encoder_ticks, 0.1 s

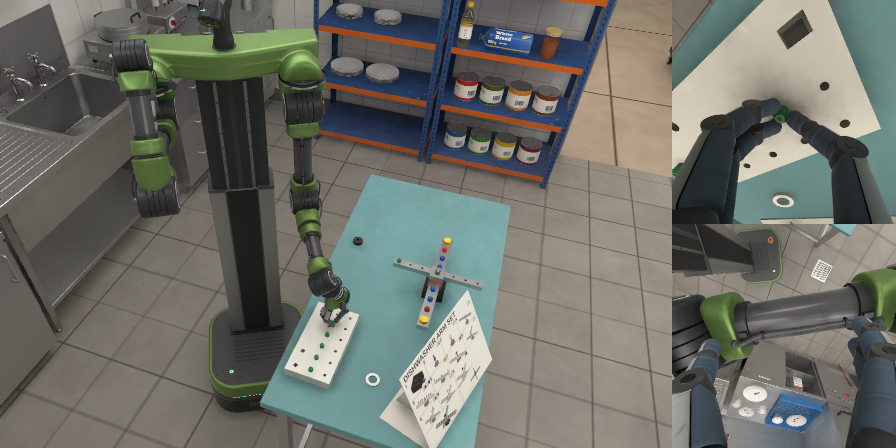R joints -4 81 128 -3 110 2, 253 -203 1658, 0 0 -100, 100 0 0, 126, tips 0 -75 146, 12 74 147, -12 74 147. L joints 3 -4 88 -33 -94 -72, 417 284 907, 4 -9 -99, -35 93 -10, 4, tips 0 11 144, 12 -12 147, -12 -9 145. Torso joints 844. Base. Camera 1565 55 2451, -72 14 -68, 16 99 3
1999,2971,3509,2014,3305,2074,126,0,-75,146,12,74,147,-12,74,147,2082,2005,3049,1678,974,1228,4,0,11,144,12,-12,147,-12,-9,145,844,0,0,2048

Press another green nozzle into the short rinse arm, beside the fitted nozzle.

1998,2971,3509,2014,3305,2074,126,0,-75,146,12,74,147,-12,74,147,2085,2000,3078,1676,955,1213,0,0,-1,139,12,0,142,-12,-2,142,844,0,0,2048
